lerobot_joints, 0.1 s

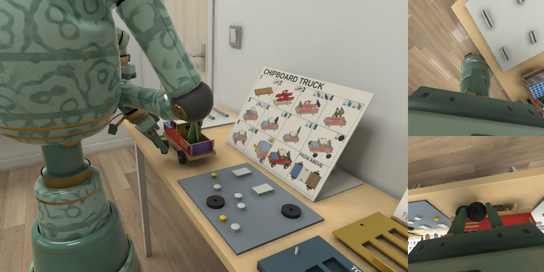R joints 24 23 -89 111 42 -128 152, 257 -103 53, 43 -25 -87, 37 93 -9, 43. L joints 46 46 -74 118 88 -109 -57, 333 191 145, 0 2 -100, 34 -94 -2, 0. Torso joints 465. Base. Camera -312 -755 450, 71 59 -39, 64 -77 0
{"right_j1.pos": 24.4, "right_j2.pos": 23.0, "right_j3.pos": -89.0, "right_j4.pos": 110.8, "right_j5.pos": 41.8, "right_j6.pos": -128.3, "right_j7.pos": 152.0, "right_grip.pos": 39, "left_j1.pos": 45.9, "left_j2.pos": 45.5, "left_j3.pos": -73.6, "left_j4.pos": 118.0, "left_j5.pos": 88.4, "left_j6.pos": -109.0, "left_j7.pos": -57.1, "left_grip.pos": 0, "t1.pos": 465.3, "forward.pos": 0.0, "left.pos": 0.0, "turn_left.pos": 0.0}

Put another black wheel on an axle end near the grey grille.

{"right_j1.pos": 21.9, "right_j2.pos": 11.7, "right_j3.pos": -87.9, "right_j4.pos": 98.4, "right_j5.pos": 28.2, "right_j6.pos": -127.5, "right_j7.pos": 151.2, "right_grip.pos": 31, "left_j1.pos": 45.8, "left_j2.pos": 45.5, "left_j3.pos": -73.6, "left_j4.pos": 117.9, "left_j5.pos": 88.4, "left_j6.pos": -108.9, "left_j7.pos": -57.2, "left_grip.pos": 0, "t1.pos": 465.5, "forward.pos": 0.1, "left.pos": 0.0, "turn_left.pos": 0.0}
